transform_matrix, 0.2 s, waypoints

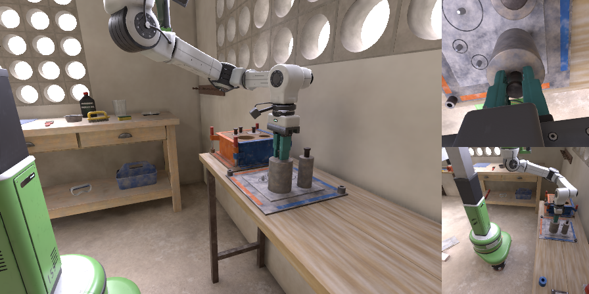R 705 -199 125, 0 0 -100, -1 -100 0, 20. Base. Camera 304 -742 335, 34 90 -27, 93 -36 -3
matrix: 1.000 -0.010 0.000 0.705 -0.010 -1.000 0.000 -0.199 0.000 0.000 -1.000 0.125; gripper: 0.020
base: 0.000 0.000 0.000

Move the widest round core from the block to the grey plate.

matrix: 1.000 -0.009 0.000 0.706 -0.009 -1.000 0.000 -0.199 0.000 0.000 -1.000 0.123; gripper: 0.034
